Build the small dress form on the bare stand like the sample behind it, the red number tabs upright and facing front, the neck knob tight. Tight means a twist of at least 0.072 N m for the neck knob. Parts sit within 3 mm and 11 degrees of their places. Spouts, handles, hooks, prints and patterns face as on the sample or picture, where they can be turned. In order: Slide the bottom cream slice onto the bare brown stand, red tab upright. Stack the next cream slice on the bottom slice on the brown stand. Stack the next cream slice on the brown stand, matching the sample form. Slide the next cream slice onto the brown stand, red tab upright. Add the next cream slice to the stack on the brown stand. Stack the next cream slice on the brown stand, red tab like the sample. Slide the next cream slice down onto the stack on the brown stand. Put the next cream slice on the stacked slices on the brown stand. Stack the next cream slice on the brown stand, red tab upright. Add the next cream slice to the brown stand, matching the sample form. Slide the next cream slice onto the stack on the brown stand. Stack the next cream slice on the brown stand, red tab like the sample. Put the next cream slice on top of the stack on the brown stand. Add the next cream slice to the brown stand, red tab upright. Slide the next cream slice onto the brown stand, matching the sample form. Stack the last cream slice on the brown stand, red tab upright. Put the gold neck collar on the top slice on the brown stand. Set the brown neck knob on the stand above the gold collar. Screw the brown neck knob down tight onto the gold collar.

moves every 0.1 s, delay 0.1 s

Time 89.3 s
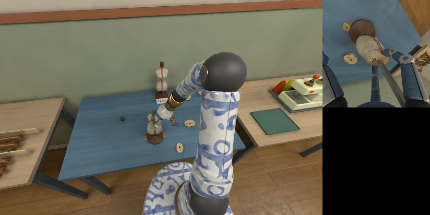C549 R491659357451587493415451483096t500389627i526512649m475511648e532542311

hold
hold
Ri508504500m492504500
Ri510506500m490506500
hold
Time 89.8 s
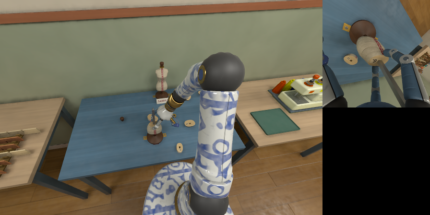C549 R491659358451587493415451483099t500389627i528514648m473513648e532542311

Ri507505499m493505499
Ri501502499m499502499
Ri498501499m502501499
Ri497500499
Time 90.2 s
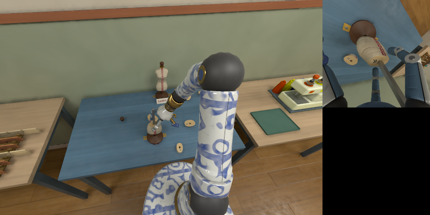C549 R491659358451587493415451483109t500389627i534519647m467518647e532542311

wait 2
R508491502m501501499
R517483503500501500500
R521484503500504499500
R520489503500509498500
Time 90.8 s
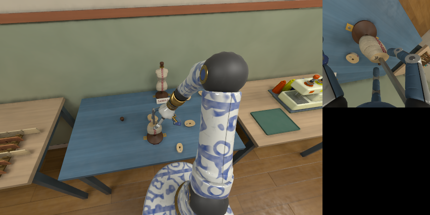C549 R496655358452587494414451484108t500389627i533519647m468519647e534539307

R513494500500513496500
R507496496500515495500
R502497493500516495500
R500497493499517495500
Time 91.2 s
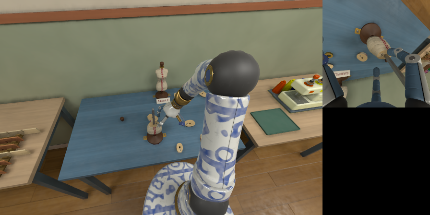C549 R501652358456590504410456501109t500389627i533519647m468519646e532535300

R500498493499517495500
R500499493499517495500
R500499493499517495500
R499498493498517496500
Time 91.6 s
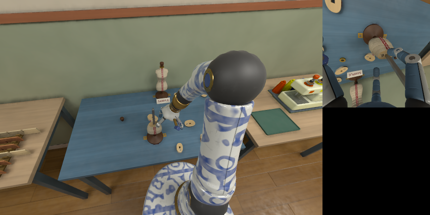C549 R501651355465593512411463526109t500389627i533519647m468519646e529532293

R500497493498517496500
R501497494498516495500
R502497494497516496500
R502497495497516496500
